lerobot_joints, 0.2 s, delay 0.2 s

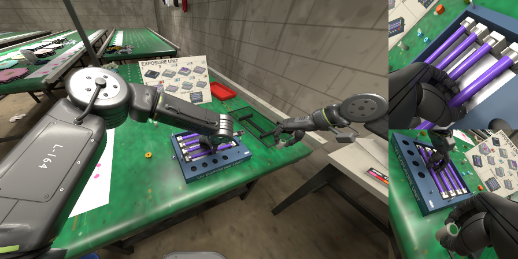R joints 98 84 -88 113 109 -64 -24, 446 -314 131, 0 0 -100, 62 78 0, 14, tips 13 26 104, 20 53 105, 5 51 105, -8 36 47, -18 35 43. L joints 109 -1 -117 93 82 -71 117, 487 -76 30, -15 -9 -98, -92 -35 17, 17, tips 14 -26 104, 20 -59 105, 3 -52 102, -8 -34 56, -18 -33 50. Torso joints 595. Base. Head 0 42. Camera 136 -2 472, 74 0 -67, 0 -100 0
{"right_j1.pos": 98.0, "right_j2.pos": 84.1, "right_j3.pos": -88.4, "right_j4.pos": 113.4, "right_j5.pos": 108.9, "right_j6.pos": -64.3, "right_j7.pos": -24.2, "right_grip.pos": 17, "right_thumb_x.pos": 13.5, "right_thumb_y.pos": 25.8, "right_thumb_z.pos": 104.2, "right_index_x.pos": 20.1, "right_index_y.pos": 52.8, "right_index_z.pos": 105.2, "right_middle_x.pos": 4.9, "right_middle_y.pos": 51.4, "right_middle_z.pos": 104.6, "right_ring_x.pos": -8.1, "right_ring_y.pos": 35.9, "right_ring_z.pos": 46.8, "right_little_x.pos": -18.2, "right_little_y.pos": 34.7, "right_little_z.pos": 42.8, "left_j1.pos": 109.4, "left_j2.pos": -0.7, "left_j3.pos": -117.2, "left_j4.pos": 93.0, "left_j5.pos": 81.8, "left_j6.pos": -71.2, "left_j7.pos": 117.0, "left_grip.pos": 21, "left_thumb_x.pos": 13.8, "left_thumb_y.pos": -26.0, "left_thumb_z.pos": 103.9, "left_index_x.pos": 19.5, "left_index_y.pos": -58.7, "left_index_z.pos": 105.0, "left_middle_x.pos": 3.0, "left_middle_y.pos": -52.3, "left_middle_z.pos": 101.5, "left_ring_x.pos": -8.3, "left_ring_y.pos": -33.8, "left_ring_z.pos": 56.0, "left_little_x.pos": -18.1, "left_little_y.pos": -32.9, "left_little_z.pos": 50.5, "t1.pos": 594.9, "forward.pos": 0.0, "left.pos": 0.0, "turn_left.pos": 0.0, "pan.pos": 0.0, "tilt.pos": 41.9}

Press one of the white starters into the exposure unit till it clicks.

{"right_j1.pos": 98.0, "right_j2.pos": 84.0, "right_j3.pos": -88.4, "right_j4.pos": 113.3, "right_j5.pos": 108.9, "right_j6.pos": -64.3, "right_j7.pos": -24.3, "right_grip.pos": 0, "right_thumb_x.pos": 12.5, "right_thumb_y.pos": 39.9, "right_thumb_z.pos": 100.2, "right_index_x.pos": 18.9, "right_index_y.pos": 45.8, "right_index_z.pos": 103.2, "right_middle_x.pos": 5.0, "right_middle_y.pos": 42.8, "right_middle_z.pos": 100.9, "right_ring_x.pos": -8.2, "right_ring_y.pos": 36.0, "right_ring_z.pos": 46.6, "right_little_x.pos": -18.0, "right_little_y.pos": 34.8, "right_little_z.pos": 42.8, "left_j1.pos": 111.5, "left_j2.pos": -0.9, "left_j3.pos": -116.4, "left_j4.pos": 93.5, "left_j5.pos": 82.2, "left_j6.pos": -73.1, "left_j7.pos": 116.9, "left_grip.pos": 54, "left_thumb_x.pos": 11.6, "left_thumb_y.pos": -11.2, "left_thumb_z.pos": 104.0, "left_index_x.pos": 19.6, "left_index_y.pos": -59.4, "left_index_z.pos": 105.2, "left_middle_x.pos": 8.0, "left_middle_y.pos": -77.6, "left_middle_z.pos": 106.0, "left_ring_x.pos": -8.4, "left_ring_y.pos": -33.9, "left_ring_z.pos": 55.4, "left_little_x.pos": -17.3, "left_little_y.pos": -32.3, "left_little_z.pos": 50.0, "t1.pos": 594.7, "forward.pos": -0.2, "left.pos": 0.1, "turn_left.pos": 0.0, "pan.pos": -0.1, "tilt.pos": 41.9}
